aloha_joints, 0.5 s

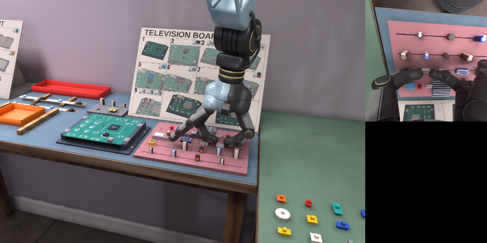R joints 51 52 17 95 -17 38 -111, 616 -430 11, 1 6 -100, 9 99 6, 13, tips 0 -19 158, 30 121 160, 0 17 160, -30 117 164. Torso joints 526. Camera -27 -426 379, 89 14 -43, 16 -99 2
[0.882, 0.905, 0.290, 1.652, -0.296, 0.659, -1.935, 0.08, 0.000, -0.019, 0.158, 0.030, 0.121, 0.160, 0.000, 0.017, 0.160, -0.030, 0.117, 0.164, 0.526]

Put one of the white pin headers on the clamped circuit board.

[0.886, 0.889, 0.296, 1.655, -0.292, 0.673, -1.937, 0.07, 0.000, -0.018, 0.158, 0.030, 0.120, 0.161, 0.000, 0.015, 0.159, -0.030, 0.122, 0.158, 0.526]
